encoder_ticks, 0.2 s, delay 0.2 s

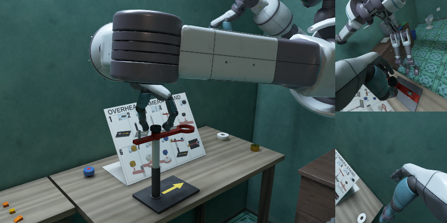R joints 81 72 -25 124 -106 96 -140, 592 -381 467, 0 0 -100, 100 0 0, 119, tips 21 -14 152, 34 130 154, 9 130 155. L joints 130 58 -111 109 133 -85 -96, 543 245 276, -1 2 -100, 77 64 0, 45, tips 22 -25 153, 33 -92 154, 9 -89 154. Torso joints 476. Camera 33 1043 627, 48 -82 -31, -86 -51 1
2972,2871,1759,3462,847,3142,461,119,21,-14,152,34,130,154,9,130,155,3522,2713,788,3290,3556,1086,953,45,22,-25,153,33,-92,154,9,-89,154,476

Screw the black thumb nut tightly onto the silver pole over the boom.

2971,2871,1759,3461,846,3142,460,119,21,-14,152,34,130,154,8,130,155,3581,2865,741,3413,3439,1393,1454,42,21,-29,153,33,-91,154,9,-88,154,476
